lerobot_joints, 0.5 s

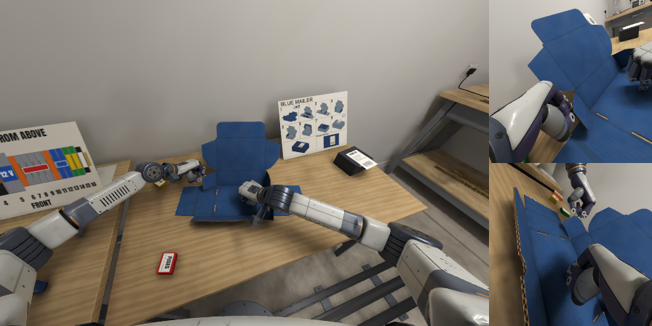R joints 41 34 -70 107 26 -43 24, 509 0 15, 23 14 -96, 61 75 26, 0, tips 21 44 80, 17 47 124, 6 43 74, -10 40 66, -23 38 60. L joints 42 52 -57 92 87 -31 -8, 591 178 60, 6 -42 -91, -83 48 -28, 0, tips 21 -44 80, 17 -48 125, 6 -43 75, -10 -40 66, -22 -39 59. Torso joints 681. Base. Head 0 45. Camera 130 -1 615, 71 0 -71, 0 -100 0
{"right_j1.pos": 40.8, "right_j2.pos": 34.0, "right_j3.pos": -70.3, "right_j4.pos": 107.3, "right_j5.pos": 25.7, "right_j6.pos": -43.2, "right_j7.pos": 24.0, "right_grip.pos": 0, "right_thumb_x.pos": 20.8, "right_thumb_y.pos": 43.8, "right_thumb_z.pos": 80.3, "right_index_x.pos": 17.4, "right_index_y.pos": 46.8, "right_index_z.pos": 124.2, "right_middle_x.pos": 5.9, "right_middle_y.pos": 43.4, "right_middle_z.pos": 74.1, "right_ring_x.pos": -10.0, "right_ring_y.pos": 40.3, "right_ring_z.pos": 66.4, "right_little_x.pos": -22.6, "right_little_y.pos": 38.5, "right_little_z.pos": 60.1, "left_j1.pos": 42.0, "left_j2.pos": 51.9, "left_j3.pos": -56.6, "left_j4.pos": 92.5, "left_j5.pos": 87.2, "left_j6.pos": -31.4, "left_j7.pos": -7.7, "left_grip.pos": 0, "left_thumb_x.pos": 21.1, "left_thumb_y.pos": -44.3, "left_thumb_z.pos": 80.4, "left_index_x.pos": 17.2, "left_index_y.pos": -48.2, "left_index_z.pos": 124.7, "left_middle_x.pos": 6.0, "left_middle_y.pos": -43.4, "left_middle_z.pos": 74.7, "left_ring_x.pos": -9.7, "left_ring_y.pos": -40.2, "left_ring_z.pos": 66.4, "left_little_x.pos": -22.0, "left_little_y.pos": -38.7, "left_little_z.pos": 59.4, "t1.pos": 681.2, "forward.pos": 0.0, "left.pos": 0.0, "turn_left.pos": 0.0, "pan.pos": -0.1, "tilt.pos": 45.0}

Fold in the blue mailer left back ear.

{"right_j1.pos": 40.6, "right_j2.pos": 33.6, "right_j3.pos": -70.7, "right_j4.pos": 106.4, "right_j5.pos": 25.7, "right_j6.pos": -43.1, "right_j7.pos": 23.8, "right_grip.pos": 0, "right_thumb_x.pos": 20.8, "right_thumb_y.pos": 44.0, "right_thumb_z.pos": 80.2, "right_index_x.pos": 16.3, "right_index_y.pos": 52.5, "right_index_z.pos": 125.8, "right_middle_x.pos": 5.9, "right_middle_y.pos": 43.4, "right_middle_z.pos": 74.1, "right_ring_x.pos": -10.0, "right_ring_y.pos": 40.3, "right_ring_z.pos": 66.3, "right_little_x.pos": -22.4, "right_little_y.pos": 38.5, "right_little_z.pos": 60.3, "left_j1.pos": 46.0, "left_j2.pos": 47.2, "left_j3.pos": -59.1, "left_j4.pos": 95.5, "left_j5.pos": 75.9, "left_j6.pos": -35.0, "left_j7.pos": 1.3, "left_grip.pos": 0, "left_thumb_x.pos": 20.7, "left_thumb_y.pos": -43.8, "left_thumb_z.pos": 80.6, "left_index_x.pos": 17.3, "left_index_y.pos": -48.9, "left_index_z.pos": 125.2, "left_middle_x.pos": 6.0, "left_middle_y.pos": -43.4, "left_middle_z.pos": 74.7, "left_ring_x.pos": -9.5, "left_ring_y.pos": -40.4, "left_ring_z.pos": 66.9, "left_little_x.pos": -22.0, "left_little_y.pos": -38.7, "left_little_z.pos": 59.4, "t1.pos": 680.8, "forward.pos": 0.0, "left.pos": 0.1, "turn_left.pos": 0.0, "pan.pos": -0.1, "tilt.pos": 45.0}
